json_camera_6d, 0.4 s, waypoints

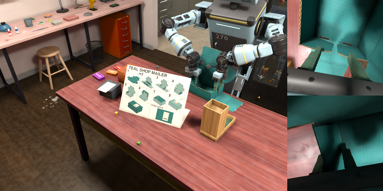R 364 -101 1807, 13 76 64, 70 39 -60, 28. L 496 -58 1637, 2 82 57, 71 -41 57, 61. Base. Camera 1006, -3 -81 -58
{"right": {"position": [0.364, -0.101, 1.807], "rotation": [0.705, -0.525, 0.476, 0.697, 0.390, -0.602], "gripper": 0.028}, "left": {"position": [0.496, -0.058, 1.637], "rotation": [-0.708, -0.388, 0.590, 0.706, -0.414, 0.575], "gripper": 0.061}, "base": [0.000, 0.000, 0.000]}

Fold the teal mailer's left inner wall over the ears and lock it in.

{"right": {"position": [0.357, -0.094, 1.819], "rotation": [0.708, -0.529, 0.467, 0.692, 0.391, -0.607], "gripper": 0.014}, "left": {"position": [0.496, -0.049, 1.641], "rotation": [-0.709, -0.388, 0.590, 0.705, -0.427, 0.567], "gripper": 0.062}, "base": [0.000, 0.000, 0.001]}
